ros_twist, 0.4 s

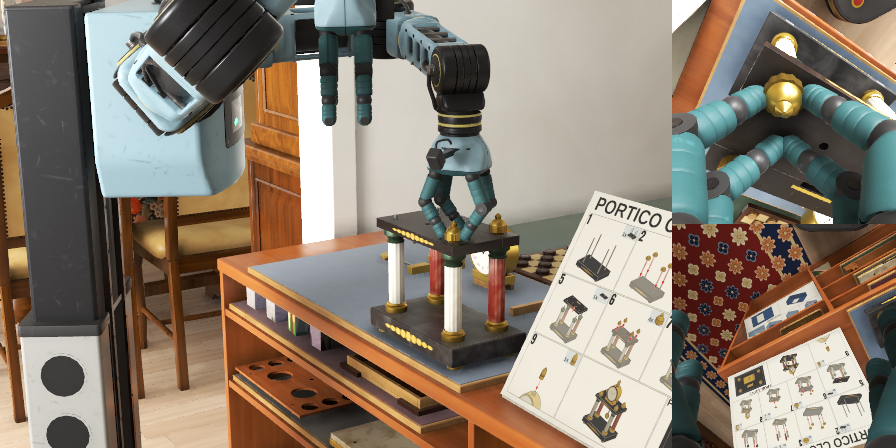R 268 -232 424, 0 0 -100, 0 100 0, 112, tips 19 -66 131, 19 66 131, -19 66 131, -19 -66 131. L 420 51 206, 0 0 -100, -87 49 0, 18, tips 20 17 130, 19 -17 130, -19 -6 130, -19 4 130. Base. Camera 276 -1463 603, -2 97 -25, 100 1 -2

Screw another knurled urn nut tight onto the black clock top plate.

right_twist: {linear: {x: 0.000, y: 0.000, z: 0.000}, angular: {x: 0.00, y: 0.00, z: 0.00}}
right_gripper: {position: 0.112}
right_thumb: {thumb_x: 0.000, thumb_y: 0.000, thumb_z: 0.000}
right_index: {index_x: 0.000, index_y: 0.000, index_z: 0.000}
right_middle: {middle_x: 0.000, middle_y: 0.000, middle_z: 0.000}
right_ring: {ring_x: 0.000, ring_y: 0.000, ring_z: 0.000}
left_twist: {linear: {x: 0.011, y: -0.010, z: 0.000}, angular: {x: 0.00, y: 0.00, z: -0.79}}
left_gripper: {position: 0.003}
left_thumb: {thumb_x: 0.000, thumb_y: 0.000, thumb_z: 0.000}
left_index: {index_x: 0.003, index_y: 0.001, index_z: 0.000}
left_middle: {middle_x: 0.000, middle_y: 0.000, middle_z: 0.000}
left_ring: {ring_x: 0.000, ring_y: 0.000, ring_z: 0.000}
cmd_vel: {linear: {x: 0.000, y: 0.000}, angular: {z: 0.000}}
